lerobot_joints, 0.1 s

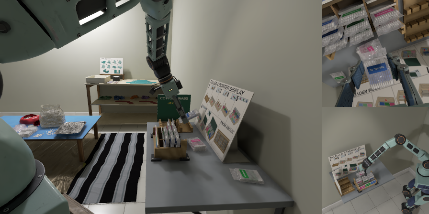R joints 8 53 37 84 -70 57 111, 675 66 149, 33 -33 -88, 78 62 7, 56. Torso joints 406. Base. Camera 43 -283 400, 76 58 -28, 61 -79 3
{"j1.pos": 7.7, "j2.pos": 53.2, "j3.pos": 37.2, "j4.pos": 84.0, "j5.pos": -69.7, "j6.pos": 56.8, "j7.pos": 111.2, "grip.pos": 41, "t1.pos": 405.6, "forward.pos": 0.0, "left.pos": 0.0, "turn_left.pos": 0.0}

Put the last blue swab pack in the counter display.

{"j1.pos": 3.6, "j2.pos": 50.5, "j3.pos": 35.2, "j4.pos": 89.1, "j5.pos": -75.5, "j6.pos": 58.8, "j7.pos": 102.9, "grip.pos": 39, "t1.pos": 405.5, "forward.pos": 0.1, "left.pos": 0.2, "turn_left.pos": 0.0}
